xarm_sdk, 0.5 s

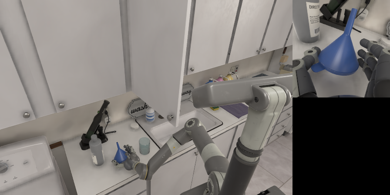R 678 289 55, 91 31 -28, 37 -91 20, 100, tips 0 -68 176, 30 56 178, 0 56 178, -30 59 178. Camera -237 467 1096, 79 -32 -52, -38 -92 -1
arm.set_servo_cartesian([678.0, 288.8, 55.5, 144.3, -69.8, 56.2])
arm.set_gripper_position(559)
arm.move_thumb(0.0, -67.9, 175.7)
arm.move_index(30.3, 55.9, 178.4)
arm.move_middle(0.0, 55.7, 178.1)
arm.move_ring(-30.3, 58.8, 177.9)

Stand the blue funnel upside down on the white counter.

arm.set_servo_cartesian([672.2, 286.7, 29.7, 145.6, -69.6, 54.9])
arm.set_gripper_position(551)
arm.move_thumb(0.0, -66.2, 176.0)
arm.move_index(30.3, 55.8, 178.5)
arm.move_middle(0.0, 55.2, 178.2)
arm.move_ring(-30.3, 55.6, 178.0)
